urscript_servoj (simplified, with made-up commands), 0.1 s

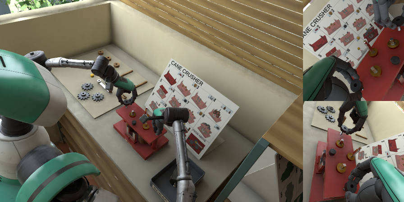R joints 81 66 -56 116 94 -70 -7, 491 -177 158, -1 1 -100, 59 81 0, 22, tips 15 28 124, 23 66 125, 6 65 125, -10 41 57, -21 41 51. L joints 94 41 -71 114 67 -77 41, 512 28 157, -1 -1 -100, -85 52 0, 21, tips 15 -28 124, 24 -64 126, 6 -63 125, -10 -42 57, -22 -42 51. Torso joints 179. Base. Camera 9 -489 846, 59 44 -68, 66 -74 9
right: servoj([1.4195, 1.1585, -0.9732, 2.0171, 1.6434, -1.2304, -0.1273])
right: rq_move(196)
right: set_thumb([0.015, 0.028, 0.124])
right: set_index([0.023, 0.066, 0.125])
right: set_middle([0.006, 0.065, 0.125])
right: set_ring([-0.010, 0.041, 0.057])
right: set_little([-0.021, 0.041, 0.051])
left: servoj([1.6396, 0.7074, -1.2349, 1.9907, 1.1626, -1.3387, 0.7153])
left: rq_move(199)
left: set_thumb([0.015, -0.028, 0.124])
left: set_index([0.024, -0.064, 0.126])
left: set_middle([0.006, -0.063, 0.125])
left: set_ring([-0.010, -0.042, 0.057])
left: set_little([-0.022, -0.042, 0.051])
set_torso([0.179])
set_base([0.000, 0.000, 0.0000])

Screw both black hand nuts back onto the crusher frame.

right: servoj([1.4236, 1.1586, -0.9818, 2.0142, 1.6443, -1.2268, -0.1299])
right: rq_move(235)
right: set_thumb([0.016, 0.039, 0.121])
right: set_index([0.022, 0.060, 0.124])
right: set_middle([0.006, 0.059, 0.123])
right: set_ring([-0.010, 0.042, 0.056])
right: set_little([-0.021, 0.042, 0.051])
left: servoj([1.6386, 0.7056, -1.2365, 1.9864, 1.1624, -1.3375, 0.7128])
left: rq_move(238)
left: set_thumb([0.017, -0.040, 0.121])
left: set_index([0.023, -0.056, 0.123])
left: set_middle([0.006, -0.059, 0.123])
left: set_ring([-0.010, -0.042, 0.056])
left: set_little([-0.021, -0.041, 0.052])
